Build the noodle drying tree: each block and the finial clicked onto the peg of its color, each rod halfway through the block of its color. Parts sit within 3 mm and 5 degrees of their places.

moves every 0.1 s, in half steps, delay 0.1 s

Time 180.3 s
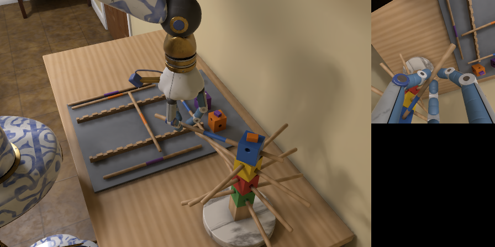C543 R500637393500600499548500588014t500487647i514509646m487509647e422550397

R500498500t500501500i499499501m500499500
R500494500i500499500
R502490501499500502500
R509492497t500502499
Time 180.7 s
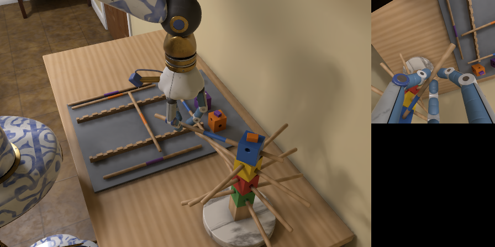C543 R500637393500600499548500588015t500486648i514509647m486509647e422550397

R520498489
R535500481
R547500474
R555500470
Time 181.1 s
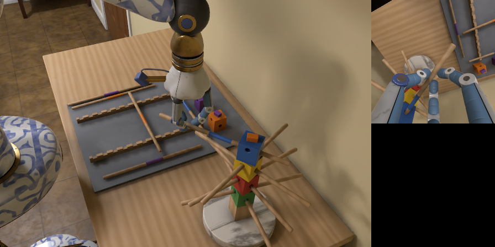C543 R504636391499600499548501588015t500486648i514509647m486509647e426552397

R555502470
R547500474
R537500480501500498500
R522500488
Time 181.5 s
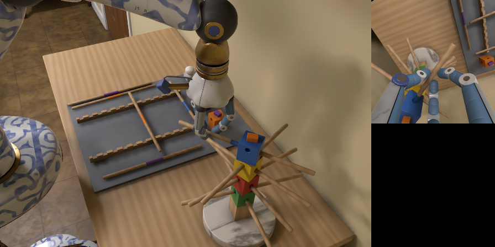C543 R515636385499600499548501588015t500486648i514509647m486509647e436558395

hold
hold
hold
hold
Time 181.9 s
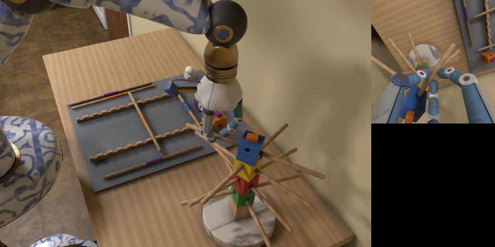C543 R518636384499600499548501588015t500486648i514509647m486509647e438560394

Ri500499500
Rt500501500m500499500
Rt500499500i501500500m499500500
Rt500498500i501501500m499501500
Rt500498500i502501500m498501500
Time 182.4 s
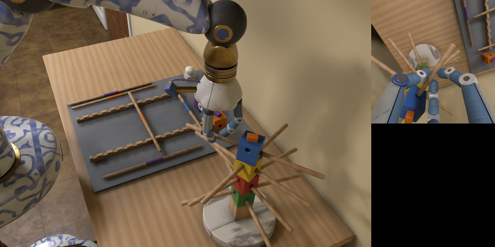C543 R518636384500600499548501588016t500485648i514510647m486509647e438560394

Rt500497500i503502500m497502500
Rt500495500i504502500m497501500
Rt500496499i502500500m499500500
Rt500498499i500499500
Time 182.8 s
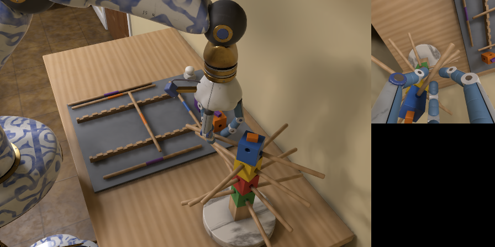C543 R518636384500600499548501588023t500481648i517511647m483511647e438560394

Rt500500499i499498500
Rm500499499
R500496500
R500480500
R499462504500502500500
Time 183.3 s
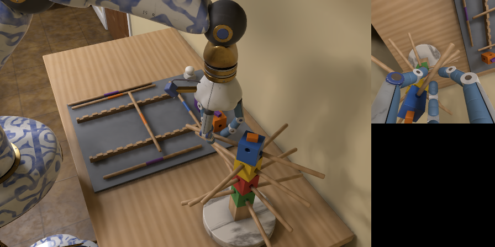C543 R518636384500600499548501588023t500480647i517510647m484510647e438560394

R496456520500504500500
R493464544500506500500
R487490578500510500500
R484520604500514500500
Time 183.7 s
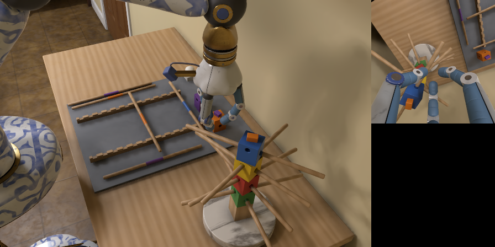C543 R517628388500600499550501587022t500480647i517510647m484510646e436559396

R483542614500518500500
R483554614502522501500
R481560611502524501500
R481562611500524500500
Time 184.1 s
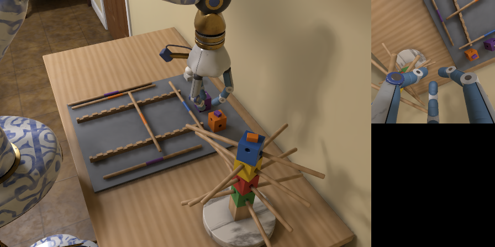C543 R514634408500600499559501581022t500480647i517510647m484510646e434559405

R482564607500524500500e501522559
R483568606500526500500
R483570606502526501500
R483570606502526499500
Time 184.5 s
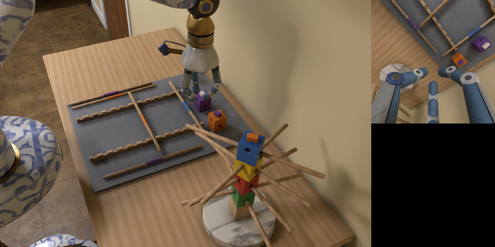C543 R510649434500600499574501567022t500480647i517510647m484510646e434563417

R484572604501524498500
R485576600500522500500
R485580598502522501500
R485582592502520499500
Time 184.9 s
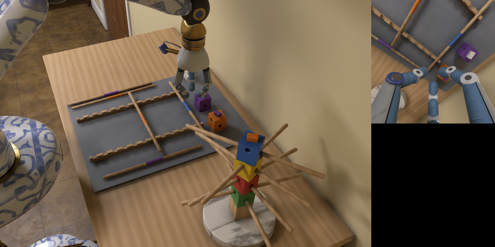C543 R507665455499600499585501553022t500480647i517510647m484510646e436573429

R487578580501516498500
R490572562501512498500
R495558538502508499500
R497540518502504499500
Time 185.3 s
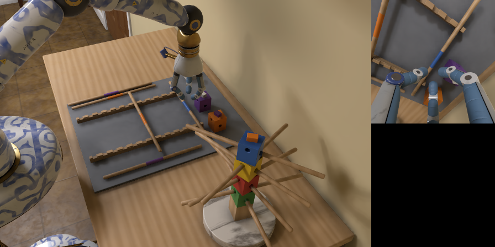C543 R504681472500600499591501542022t500480647i517510647m484510646e438585439

R498520506
hold
hold
hold
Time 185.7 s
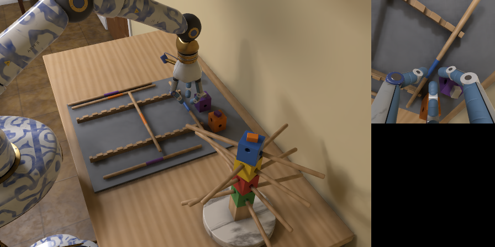C543 R504687475500600500591500541022t500480647i517510647m484510646e439588441

hold
R502518501
R502536501
R502538501
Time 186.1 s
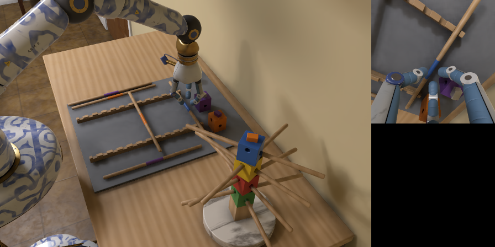C543 R504689475500600500591500541022t500480647i517510647m484510646e439589441

R500528500
R501516498
hold
hold
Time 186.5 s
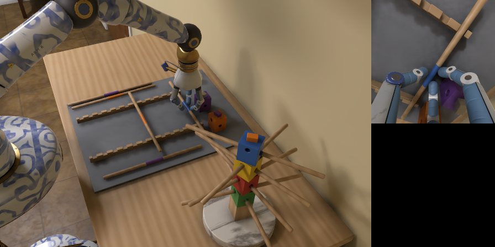C543 R504695475500600500591500541022t500480647i517510647m484510646e441593441

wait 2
Rt500503501i497498500m502498500
hold
Rt500503501
Rt500505499m502499500
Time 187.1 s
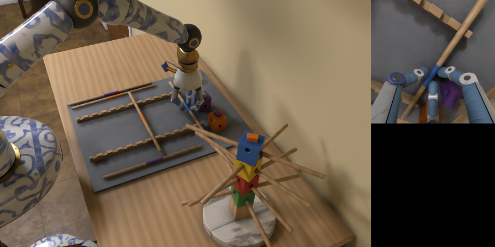C543 R504695475500600500591500541019t500482648i515509647m485509646e441593441

Rt500505499
Rt500507498
Rt500507498i498499499m502499500
Rt500508497i498497499m502498500
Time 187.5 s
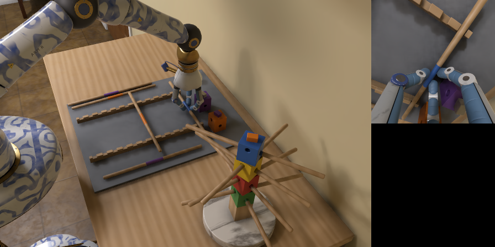C543 R504695475500600500591500541016t500486648i514509647m486509647e441593441

Rt500508496i497496498m502497500
Rt500509496i497494498m502495500
Ri497493498m502494499
Rt500509495m502493498
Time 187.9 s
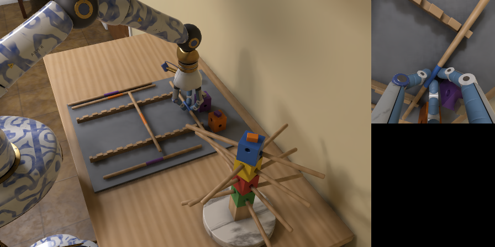C543 R504695475500600500591500541014t500488647i514509647m486509648e441593441

R500496500t500501500i500498500m499499500
R500484500i500499500
R500470500
R501460498500502500500
R503454497498504499500
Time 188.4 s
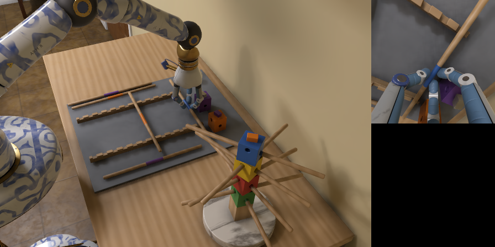C543 R504693475500600500591500541015t500486648i514509647m486509648e440591441

R512446489497508497500
R525436478496514493500
R541426460495520488500
R555418448494526484500e490474491
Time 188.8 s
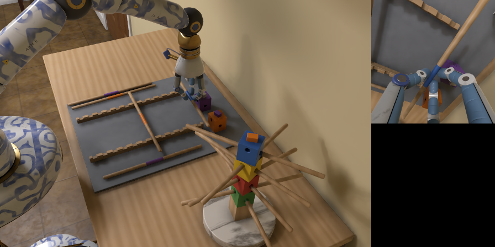C543 R506682473502600499593499537015t500486648i514509647m486509648e438586439

R566418438493534481500e495480490
R569422435492538477500e499484489
R573426430493538475500e502488486
R576426429495540474500e504492487
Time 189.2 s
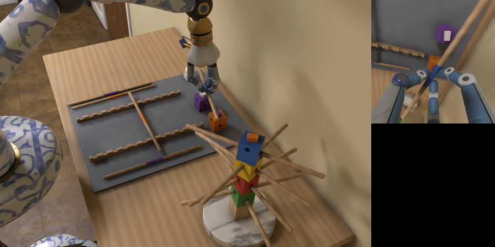C543 R520664460515599492598486513015t500486648i514509647m486509648e437581437

R576430429498540472500e508496488
R577434425498538470500
R575438422498536470500
R575440422500536473500
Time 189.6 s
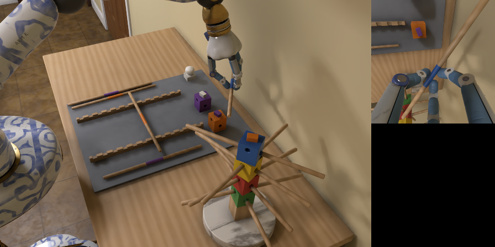C543 R536649445530594484594467486015t500486648i514509647m486509648e439580433

R576444420502532473500
R574448420503526476500
R561460428501518482500
R546474438502514486500t500502499
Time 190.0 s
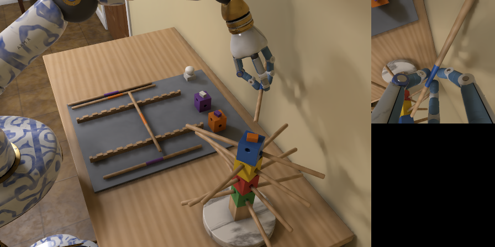C543 R552637428542587476581452466015t500486648i514508647m487511648e446583427

R524488453t500501500
R505494468499502496500
R496498484
hold
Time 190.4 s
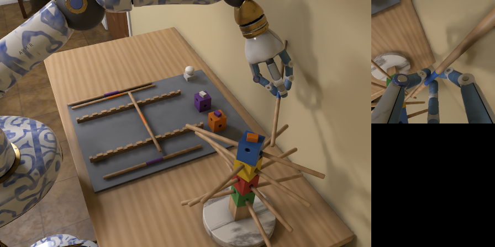C543 R558633417546585474575447460015t500486648i514508647m485509648e449583423

R500500500
hold
R498498499
R494488500
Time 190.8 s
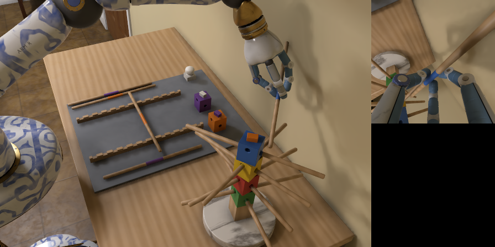C543 R558633417547585474575447461015t500486648i514508647m485509648e448583423

R488474498
R482466497
R479466500
R469470507499498502500
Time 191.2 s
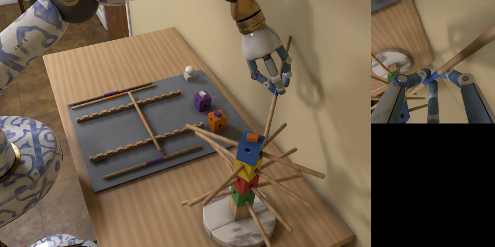C543 R556629416547585474575447461015t500487648i514508647m485509648e446579423

R455480518496494505500
R436500533491490508500
R424524550488486511500
R417546561487482517500
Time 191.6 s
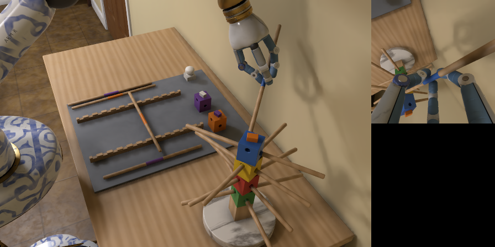C543 R547625420545585474578448465015t500487648i514508647m485509648e437572426

R418560565485478521500
R419568568483476522500
R421572568483474522500e465508542
R424576567482472524500e471514539
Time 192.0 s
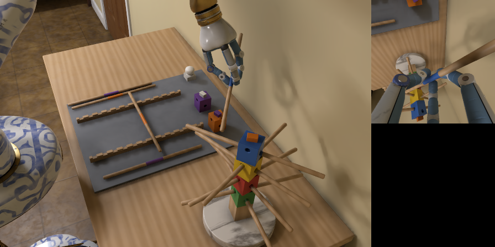C543 R530637433539588471588455483015t500487648i514508647m485509648e427568434

R426578566484470525500e479518535
R429578564486470525500e484522533
R429580564486470525500
R431582563486472525500
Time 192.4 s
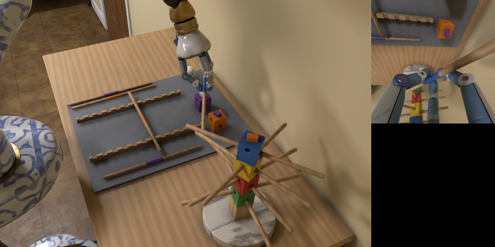C543 R514653447530590468595470507015t500487648i514508647m485509648e421572442

R434586562486472525500
R436588560489474522500
R439588557492476521500
R448584549495482517500
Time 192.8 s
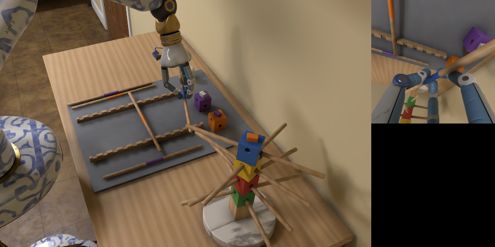C543 R500671460522591464595489529015t500487648i514508647m485509648e420579450

R459578538496486513500
R475560522498490508500
R488540511501494504500
R494520505501498502500
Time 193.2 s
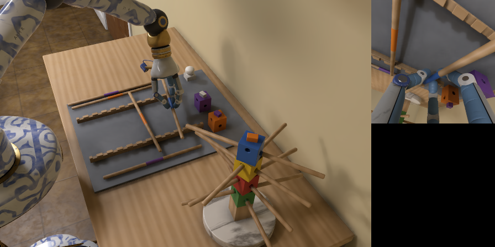C543 R491687468517591463592499540015t500487648i514508647m485509648e420588455

hold
hold
hold
hold
hold
